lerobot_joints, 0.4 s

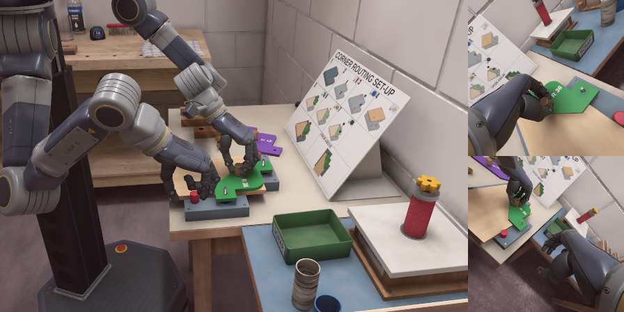R joints 60 36 -43 107 56 -100 -30, 446 -270 140, -1 0 -100, 77 64 -1, 37, tips 15 21 124, 24 73 125, 6 73 125, -10 40 66, -21 39 60. L joints 9 45 -73 96 7 -92 73, 473 -37 69, 4 -7 -100, -100 -7 -3, 14, tips 15 -34 125, 22 -61 126, 5 -64 125, -13 -56 122, -28 -58 109. Torso joints 572. Base. Camera 707 -834 572, -26 83 -49, 95 30 2
{"right_j1.pos": 60.0, "right_j2.pos": 36.2, "right_j3.pos": -42.9, "right_j4.pos": 106.9, "right_j5.pos": 55.7, "right_j6.pos": -100.4, "right_j7.pos": -30.3, "right_grip.pos": 38, "right_thumb_x.pos": 15.2, "right_thumb_y.pos": 21.1, "right_thumb_z.pos": 124.1, "right_index_x.pos": 23.8, "right_index_y.pos": 72.9, "right_index_z.pos": 125.3, "right_middle_x.pos": 6.4, "right_middle_y.pos": 72.9, "right_middle_z.pos": 125.1, "right_ring_x.pos": -9.7, "right_ring_y.pos": 40.0, "right_ring_z.pos": 66.3, "right_little_x.pos": -21.4, "right_little_y.pos": 39.0, "right_little_z.pos": 59.8, "left_j1.pos": 8.8, "left_j2.pos": 44.7, "left_j3.pos": -73.2, "left_j4.pos": 96.1, "left_j5.pos": 7.5, "left_j6.pos": -91.9, "left_j7.pos": 72.7, "left_grip.pos": 14, "left_thumb_x.pos": 15.4, "left_thumb_y.pos": -33.9, "left_thumb_z.pos": 124.7, "left_index_x.pos": 21.6, "left_index_y.pos": -61.2, "left_index_z.pos": 125.6, "left_middle_x.pos": 4.7, "left_middle_y.pos": -64.0, "left_middle_z.pos": 124.7, "left_ring_x.pos": -12.6, "left_ring_y.pos": -56.2, "left_ring_z.pos": 122.0, "left_little_x.pos": -27.7, "left_little_y.pos": -58.4, "left_little_z.pos": 109.4, "t1.pos": 571.8, "forward.pos": 0.0, "left.pos": 0.0, "turn_left.pos": 0.0}

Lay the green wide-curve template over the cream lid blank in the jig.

{"right_j1.pos": 59.9, "right_j2.pos": 36.3, "right_j3.pos": -42.9, "right_j4.pos": 106.8, "right_j5.pos": 55.7, "right_j6.pos": -100.4, "right_j7.pos": -30.3, "right_grip.pos": 38, "right_thumb_x.pos": 15.5, "right_thumb_y.pos": 21.3, "right_thumb_z.pos": 124.1, "right_index_x.pos": 23.8, "right_index_y.pos": 72.9, "right_index_z.pos": 125.3, "right_middle_x.pos": 6.3, "right_middle_y.pos": 72.9, "right_middle_z.pos": 125.1, "right_ring_x.pos": -9.8, "right_ring_y.pos": 40.1, "right_ring_z.pos": 66.0, "right_little_x.pos": -21.0, "right_little_y.pos": 39.2, "right_little_z.pos": 59.5, "left_j1.pos": 13.4, "left_j2.pos": 41.6, "left_j3.pos": -75.5, "left_j4.pos": 98.6, "left_j5.pos": 5.1, "left_j6.pos": -87.0, "left_j7.pos": 72.4, "left_grip.pos": 0, "left_thumb_x.pos": 19.4, "left_thumb_y.pos": -56.7, "left_thumb_z.pos": 115.8, "left_index_x.pos": 20.2, "left_index_y.pos": -46.2, "left_index_z.pos": 120.0, "left_middle_x.pos": 5.0, "left_middle_y.pos": -55.8, "left_middle_z.pos": 121.5, "left_ring_x.pos": -12.6, "left_ring_y.pos": -57.0, "left_ring_z.pos": 122.0, "left_little_x.pos": -27.6, "left_little_y.pos": -59.2, "left_little_z.pos": 109.4, "t1.pos": 571.6, "forward.pos": 0.0, "left.pos": 0.1, "turn_left.pos": 0.0}
